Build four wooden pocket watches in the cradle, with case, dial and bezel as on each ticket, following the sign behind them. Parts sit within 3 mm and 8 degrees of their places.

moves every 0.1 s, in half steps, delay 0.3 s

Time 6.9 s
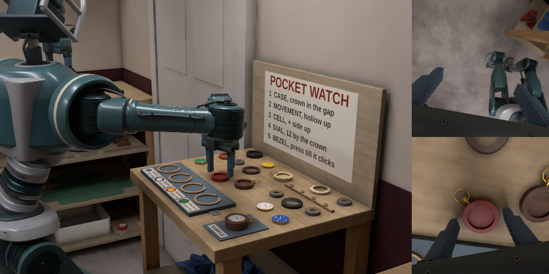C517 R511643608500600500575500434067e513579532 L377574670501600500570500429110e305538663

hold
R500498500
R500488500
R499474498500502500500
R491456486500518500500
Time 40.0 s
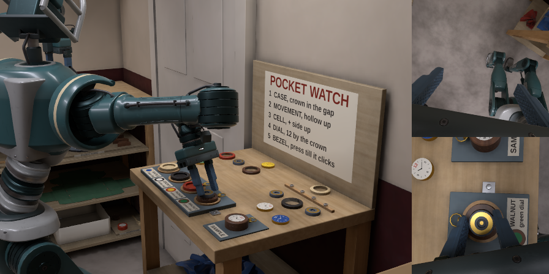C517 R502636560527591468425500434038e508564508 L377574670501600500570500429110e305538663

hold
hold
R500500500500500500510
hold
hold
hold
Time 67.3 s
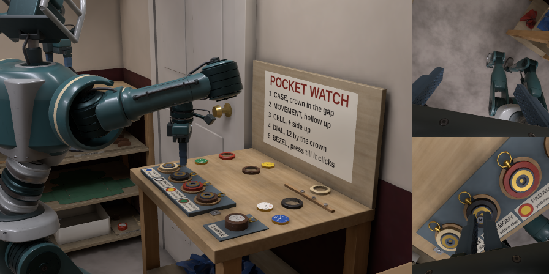C517 R483630601499600500493500400010e510554534 L377574670501600500570500429110e305538663

R498520501
R500514500
R500510500
R500506500
R500504500
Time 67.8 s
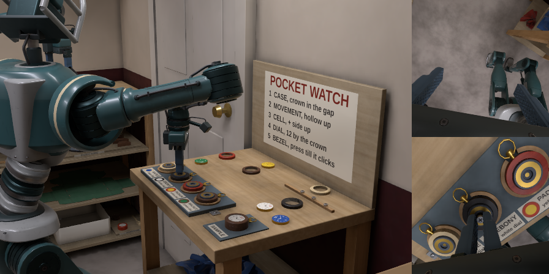C517 R480637602499600500493500400010e511557537 L377574670501600500570500429110e305538663

hold
hold
R500500500500500500510
R500500500500498500507
hold
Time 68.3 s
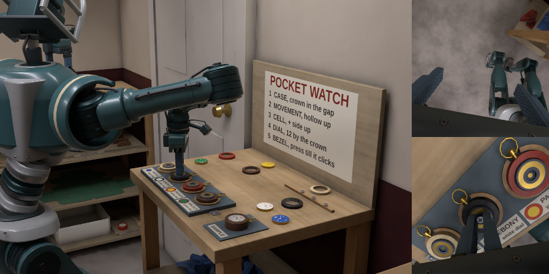C517 R480638601499600500493500400010e511558537 L377574670501600500570500429110e305538663

R500500500500500500500
R500498500
R500488500
R506476498500500500505
R534472485e498488463
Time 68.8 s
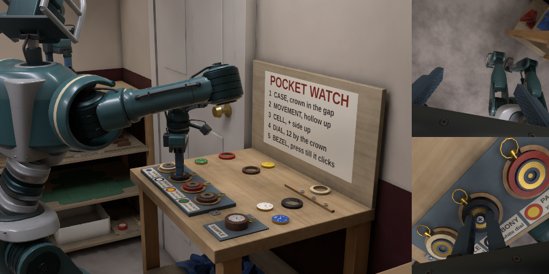C517 R480638601499600500494500400017e511558537 L377574670501600500570500429110e305538663

R568474472e497494440
R596482459e494504424
R615488451
R620492450
R621496449
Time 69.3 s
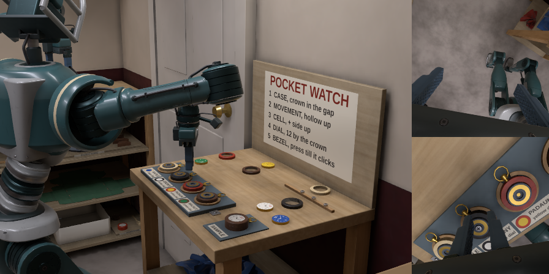C517 R491632597499600500494500400022e511556529 L377574670501600500570500429110e305538663

R623498447
R622498450e494508474
R622500450e497506487
R622502450e501504502
R622506450
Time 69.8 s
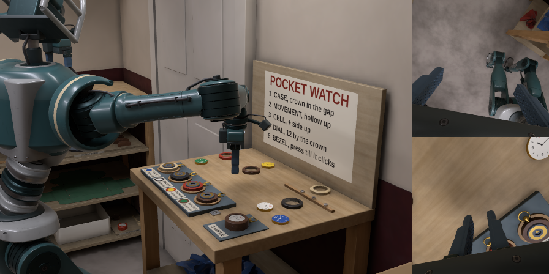C517 R524630584499600500494500400022e508561512 L377574670501600500570500429110e305538663

R624506452
R615508454
R602510460
R578510469
R554510481
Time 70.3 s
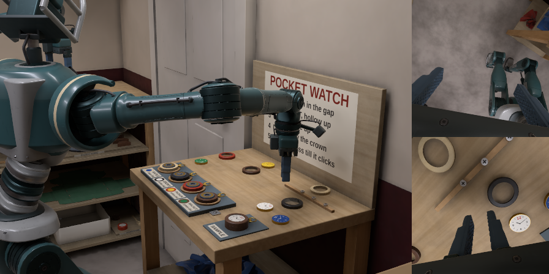C517 R561631569499600500494500400022e510564515 L377574670501600500570500429110e305538663

R528506493
hold
hold
hold
R501516502
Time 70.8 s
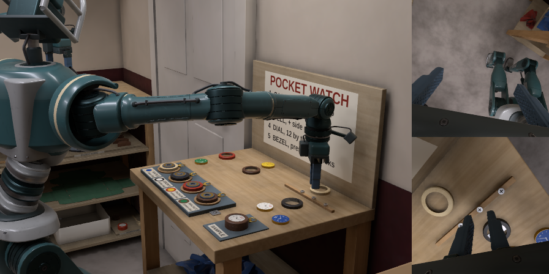C517 R574633564500600500494500400022e512566523 L377574670501600500570500429110e305538663

R501532502
R501538502
R500532500
R500522500
R500514500
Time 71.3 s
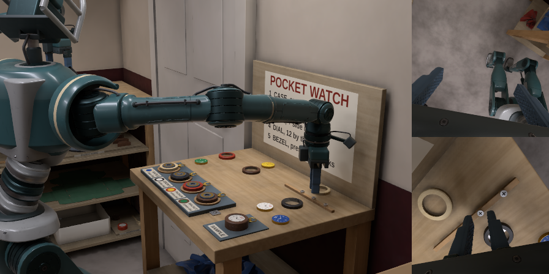C517 R574638564500600500494500400022e512568523 L377574670501600500570500429110e305538663

hold
R500502500500500500478
hold
hold
hold
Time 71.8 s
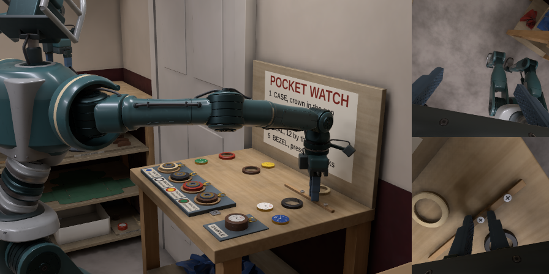C517 R574642564500600500494500400021e512570524 L377574670501600500570500429110e305538663

R500498500
R500488500
R497474500
R474454500e490470466
R446444498e484462440
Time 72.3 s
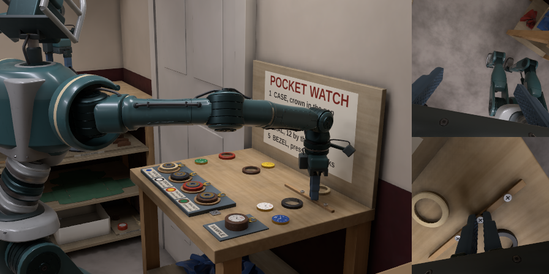C517 R574642564500600499494499400010e512570524 L377574670501600500570500429110e305538663

R415450495
R392464496
R378476497
R371484495
R367492496
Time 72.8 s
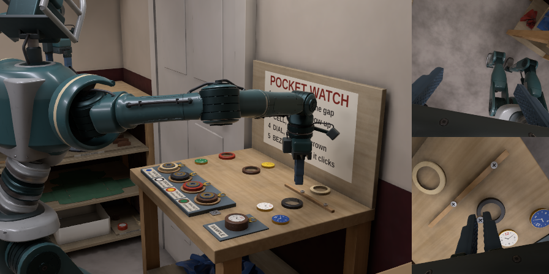C517 R557629563501600500494500400010e507563507 L377574670501600500570500429110e305538663

R367498496
R374504495
R382508496
R409510497
R438514497
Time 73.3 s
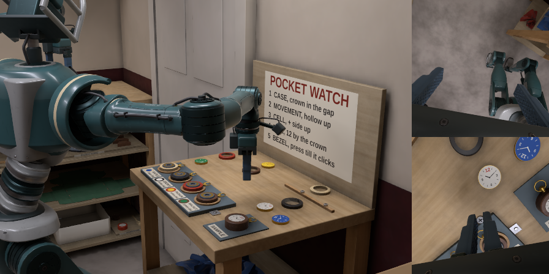C517 R521627562501600500494500400010e499569489 L377574670501600500570500429110e305538663

R465510498
hold
hold
hold
R488506502
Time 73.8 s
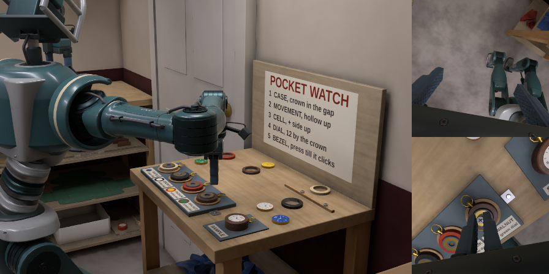C517 R506629561500600500494500400010e496571486 L377574670501600500570500429110e305538663

R478512502
R478518502
R483522501
R490524500
R497522500
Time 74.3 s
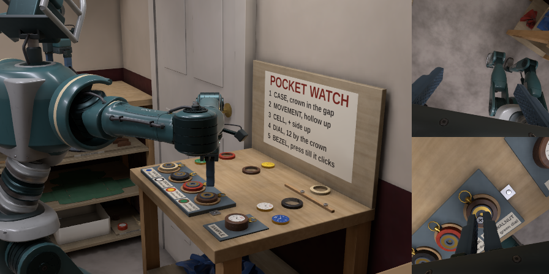C517 R503631561500600500494500400010e496571486 L377574670501600500570500429110e305538663

R500518500
R500514500
R500510500
R500506500
hold
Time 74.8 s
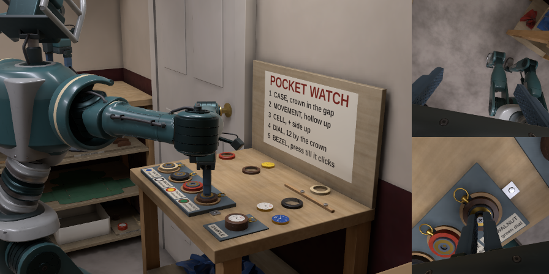C517 R501637561499600500494500400010e497572487 L377574670501600500570500429110e305538663

R500502500
hold
hold
R500502500500500500510
R500502500500500500507
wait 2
R500494500
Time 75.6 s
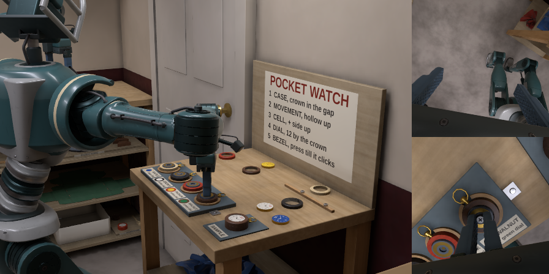C517 R501638561499600500494500400015e497572487 L377574670501600500570500429110e305538663

R500482500
R519472497500500500505
R549472493
R580478490
R605484488
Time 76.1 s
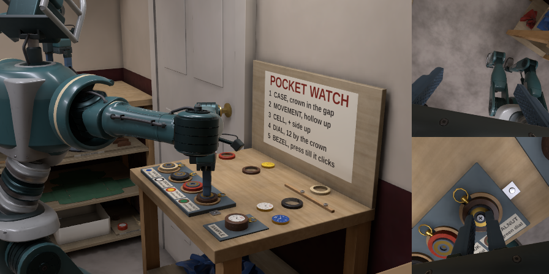C517 R501636561499600500494500400017e497572487 L377574670501600500570500429110e305538663

R616490487
R621494486e516482526
R623498486e522480533
R623498486e527478545
R621504486
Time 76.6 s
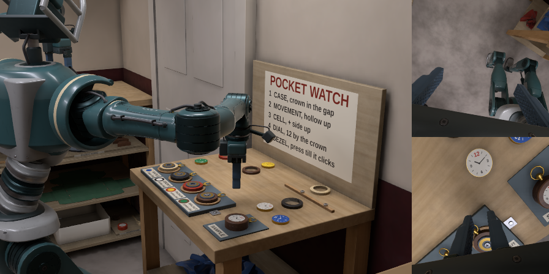C517 R524630559499600500494500400022e498570488 L377574670501600500570500429110e305538663

R622504484
R616508487
R609510487
R590512490500500497500
R566512495
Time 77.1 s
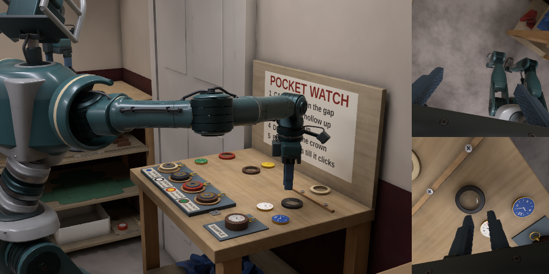C517 R558630555499600500494500400022e505565502 L377574670501600500570500429110e305538663

R540510495
R517506499
hold
hold
hold
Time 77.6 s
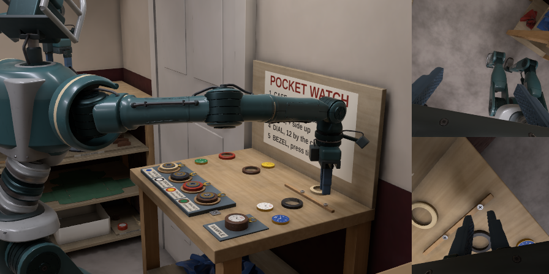C517 R580633552500600500494500400022e512568521 L377574670501600500570500429110e305538663

R500516500
R500532500
R500536500
R500532500
R500524500
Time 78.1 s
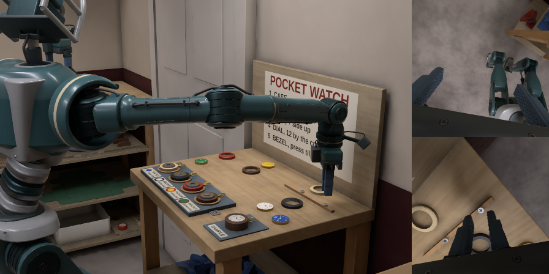C517 R580634553501600500494500400022e512568521 L377574670501600500570500429110e305538663

R500514500
R500506500
R500502500500500500478
hold
hold
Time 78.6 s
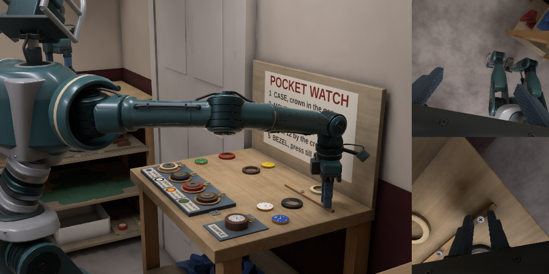C517 R580642553501600500494500400022e512572522 L377574670501600500570500429110e305538663

hold
R500498500
R500488500
R496474501
R476458509
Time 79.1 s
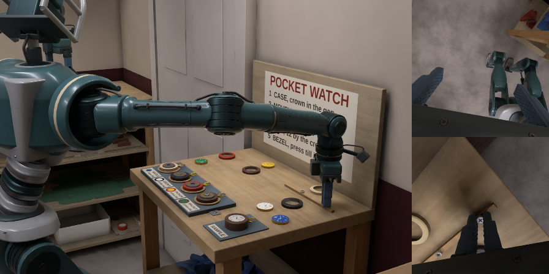C517 R580642553501600500494500400010e512572522 L377574670501600500570500429110e305538663

R453450516e488464451
R422454525e480466436
R400466533e475476432
R390476540e477492441
R387484539e481498456
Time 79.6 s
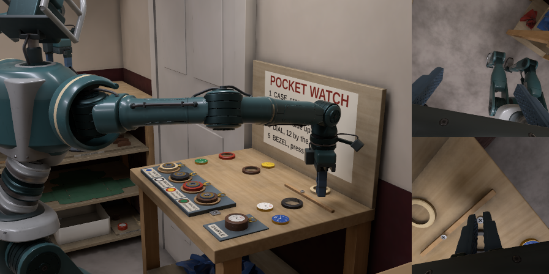C517 R575634555501600500494500400010e510567516 L377574670501600500570500429110e305538663

R385488541
R385492541
R385494541
R387498539
R385502541
